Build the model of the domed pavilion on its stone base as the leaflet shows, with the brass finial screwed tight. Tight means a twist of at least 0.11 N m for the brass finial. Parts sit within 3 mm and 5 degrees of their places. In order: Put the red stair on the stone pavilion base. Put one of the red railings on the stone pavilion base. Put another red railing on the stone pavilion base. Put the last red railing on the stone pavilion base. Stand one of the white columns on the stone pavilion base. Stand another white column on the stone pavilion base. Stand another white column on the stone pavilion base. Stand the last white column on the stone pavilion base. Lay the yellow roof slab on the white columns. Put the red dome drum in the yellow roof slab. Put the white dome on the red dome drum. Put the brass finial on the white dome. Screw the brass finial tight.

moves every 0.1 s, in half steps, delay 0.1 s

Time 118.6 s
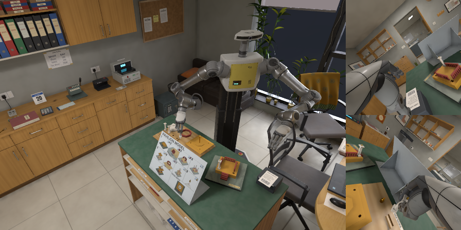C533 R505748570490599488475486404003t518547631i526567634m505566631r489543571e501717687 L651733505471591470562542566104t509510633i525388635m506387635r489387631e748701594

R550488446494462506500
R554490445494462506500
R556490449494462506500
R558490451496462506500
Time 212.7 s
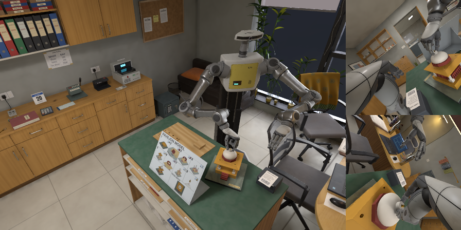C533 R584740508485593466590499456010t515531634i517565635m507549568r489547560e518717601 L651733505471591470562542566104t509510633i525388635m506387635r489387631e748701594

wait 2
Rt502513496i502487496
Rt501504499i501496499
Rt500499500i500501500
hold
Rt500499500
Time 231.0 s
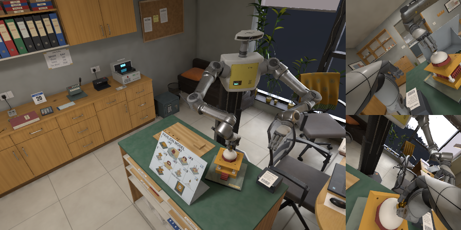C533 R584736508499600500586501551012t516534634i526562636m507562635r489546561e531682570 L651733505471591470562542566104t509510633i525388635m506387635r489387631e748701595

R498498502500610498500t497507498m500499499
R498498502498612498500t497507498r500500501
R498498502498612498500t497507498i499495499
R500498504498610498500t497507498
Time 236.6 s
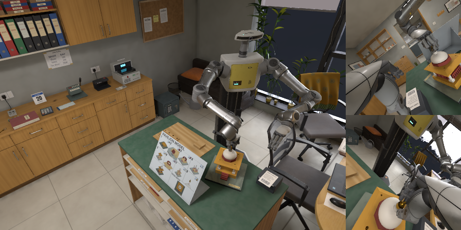C533 R584736508502600499555500583021t515532634i525569635m507569635r489543571e537662563 L651733505471591470562542566104t509510633i525388635m506387635r489387631e748701594

R498498506500422506500e579508476
R496498504500454506500
R498498504500480504500
hold
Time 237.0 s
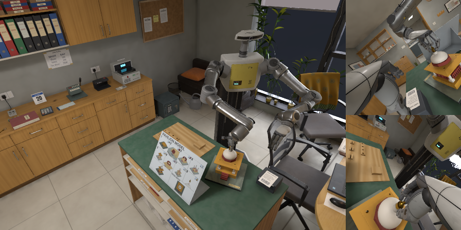C533 R584736508501600500512500599021t515532634i525569635m507569635r489543571e550663559 L651733505471591470562542566104t509510633i525388635m506387635r489387631e748701595

hold
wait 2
Rt501503500i500498500m500497500
R498498504500502500500t501506500i500496500m500495500
hold
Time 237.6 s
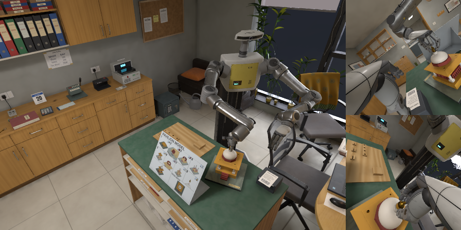C533 R584736508500600500511500599020t516532634i525569635m507568635r489543571e551663559 L651733505471591470562542566104t509510633i525388635m506387635r489387631e748701595

R498498504500502500500t500500499i500496500m500495500
R498498504500502500500t500499499i500501500m500495500
R498498504500508500500t500502499i501500500m499500500
R500498504500528500500t501508499i500499500m500499499r500500499
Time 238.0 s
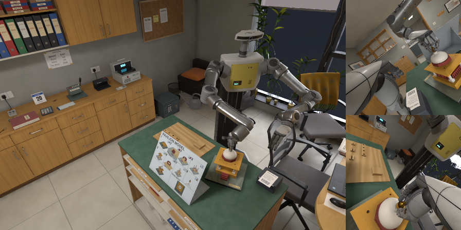C533 R584736508500600500512500599015t516533634i525566635m507563636r489543571e551663559 L651733505471591470562542566104t509510633i525388635m506387635r489387631e748701595

R500498502500552500500r500500497
R498498502500580500500i499498499e453496514
R496498504500602500500t500505499r500500497
R496498504500614498500t500505499i499497499m499498499r500501497
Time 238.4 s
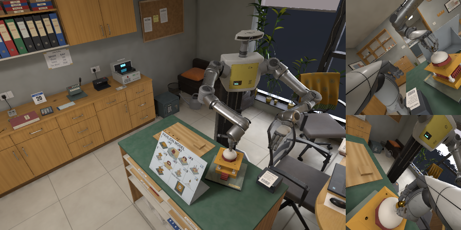C533 R584736508499600500544500590013t516536634i526566636m507563635r489543569e545663561 L651733505471591470562542566104t509510633i525388635m506387635r489387631e748701595

R498496504498618498500t500506498e394484549
R498496504498618498500t501507498i500496499r500501497e400466553
R500496504500614496500t500507498
R500496502498604496500t500507498r500501498e438454543
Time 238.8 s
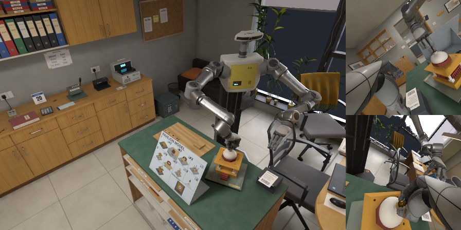C533 R583736508498600500596502529013t516536634i525566635m506563635r489544565e524657570 L651733505471591470562542566104t509510633i525388635m506387635r489387631e748701594

R500498502498596498500t500507499r500501498
R502496504498582498500t500507499e485432519
R504496504498564496500t500506499
R504496504496550498500t500506498
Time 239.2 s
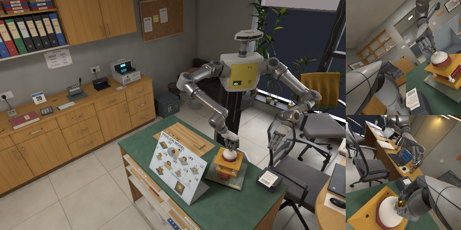C533 R583736508498600501593502462012t516536635i526566635m506562635r489546563e514645578 L651733505471591470562542566104t509510633i525388635m506387635r489387631e748701594

R502498504498544498500t500506498
R504498508498542498500t500506498
R504498508500544498500t500506498
R502500506500564500500t500506498
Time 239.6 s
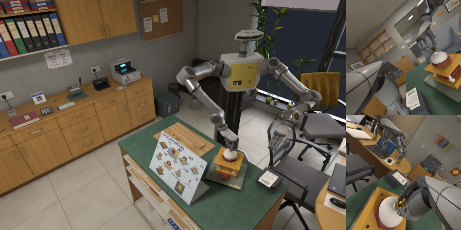C533 R583736508499600501575501434012t516536634i526567635m506562635r489546563e514638579 L651733505471591470562542566104t509510633i525388635m506387635r489387631e748701594

R500498504498586500500t500506498m501500500
R502498502496604500500t500506498e498572494
R504498502496610500500t500506498
R506496502498614500500t500506498e552536454
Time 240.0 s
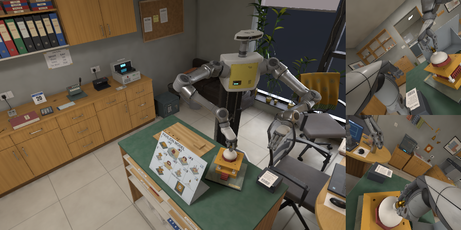C533 R583736508500600501528501404012t516536634i526567635m507562635r489546563e509653582 L650733505471591470562542566104t509510633i525388635m506387635r489387631e748701594

R504498502498616500500t500507499
R504498502500616502500t500507499e583528440
R502498504500616504500t500507499
R502498504502616504500t500507498e596526445
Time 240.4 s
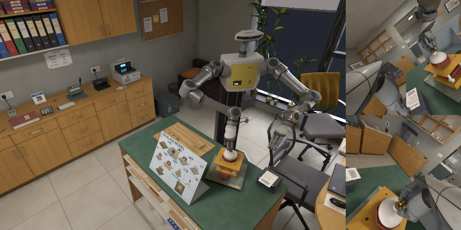C533 R583736508502600500450501414012t516536634i526566635m507562634r489546563e520659573 L651733505471591470562542566104t509510633i525388635m506387635r489387631e748701594

R502498504502616504500t500506498
R504498504502600504500t500506498e584516462
R502500506502580504500t500506498e573488469
R500498506502550502500t500506498e551478478
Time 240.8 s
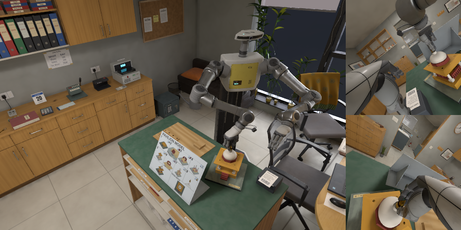C533 R583736508501600499403501475012t516536634i526566635m507562635r489546563e536664564 L651733505471591470562542566104t509510633i525388635m506387635r489387631e748701594

Rt500507499
Rt500507499
R498496502t500507498
Rt500507498
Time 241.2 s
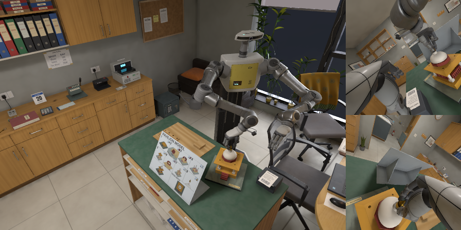C533 R583736508500600500400500496012t516536635i526567635m507562635r489546563e542661562 L651733505471591470562542566104t509510633i525388635m506387635r489387631e748701594

Rt500506498i499495499
Rt500506498
R498498502500502500500t500506498
Rt500507498
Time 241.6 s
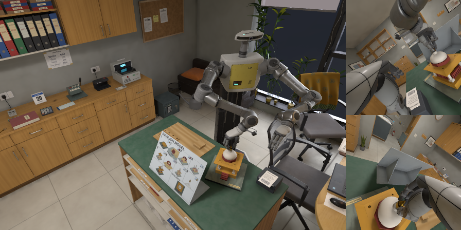C533 R583736508500600500400500496012t516536634i526567636m507562635r489546563e542661561 L651733505471591470562542566104t509510633i525388635m506387635r489387631e748701594

Rt500507498
Rt500507498
Rt500507498
Rt500504499i499497499
R498498502500498500500t500501500i500499500
Rt500499500i500501500m500501500
R498498502500498500500
R500498502500492500500t500499500i500501500m500502500
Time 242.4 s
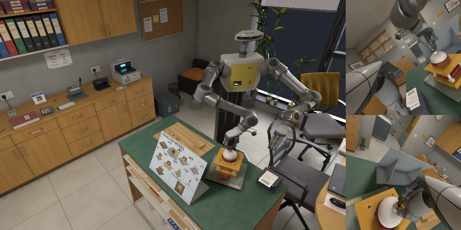C533 R583736508500600500400500496013t516535635i527567636m507562635r489546563e542661561 L651733505471591470562542566104t509510633i525388635m506387635r489387631e748701594

R500500502498472500500i500502500m500502500
R498498502498446500500t500498500i500503500m500504500
R498498502500420500500t500497499i500502500e455478518
R498498502500404500500
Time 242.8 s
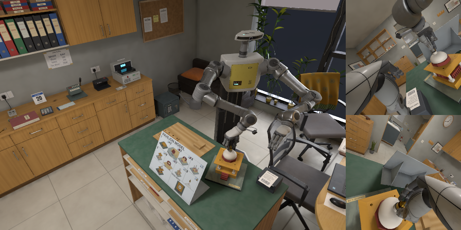C533 R583736508500600500403500477018t516533635i526569636m507565635r489546563e538660563 L651733505471591470562542566104t509510633i525388635m506387635r489387631e748701594

R498498502500396498500t500499500r500500501
R498500504500394498500t500501501m500502501r500499504e422484544
R500498502498394498500i499499500r500499506
R502498502498392498500t500501500r500499506e428480549
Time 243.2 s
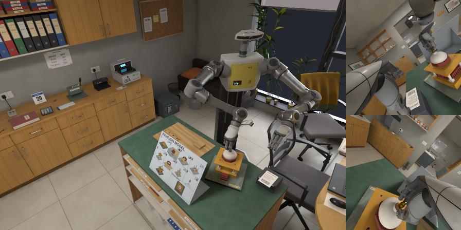C533 R583736508499600501441500419021t515531634i526570636m507567635r489545564e525655570 L651733505471591470562542566104t509510633i525388635m506387635r489387631e748701595

R500498502500392498500r500499504
R500498504500394498500r500499503
R500498504500394496500e469470529
R500496502500402496500
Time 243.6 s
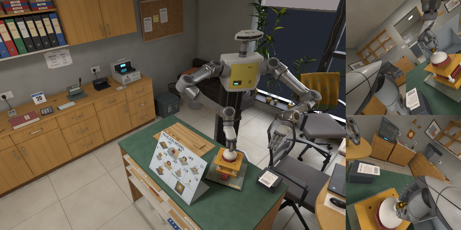C533 R583736508498600501513501401021t516532634i525569636m507569636r489544570e512651579 L651733505471591470562542566104t509510633i525388635m506387635r489387631e748701594

R500494500500430496500
R502494500500456496500
R502496502500470498500
R502496504500472498500
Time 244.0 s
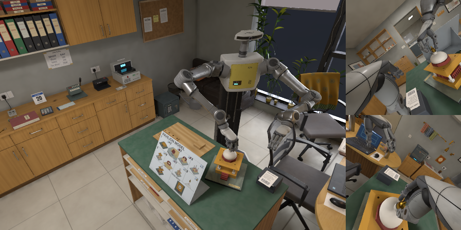C533 R583736508499600500561501421020t516532634i525569636m507569636r489543571e511642581 L651733505471591470562542566104t509510633i525388635m506387635r489387631e748701594

R502498504500472500500
R506500504500472500500e580420462
R506500502500472500500e626398448
R502488492498476500500e600424463
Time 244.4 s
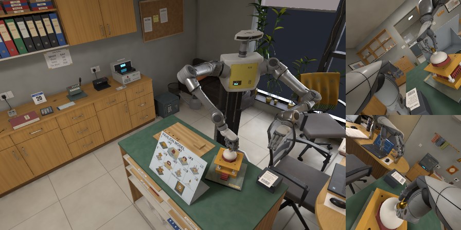C533 R584737508500600500576500435021t516532634i525569636m507569636r489543571e519632577 L651733505471591470562542566104t509510633i525388635m506387635r489387631e748701594

R500488496498480500500e543480482
R498500510502482502500e508512492
R495506512502484502500e508516490
R498502506502482500500t500502500e513512487
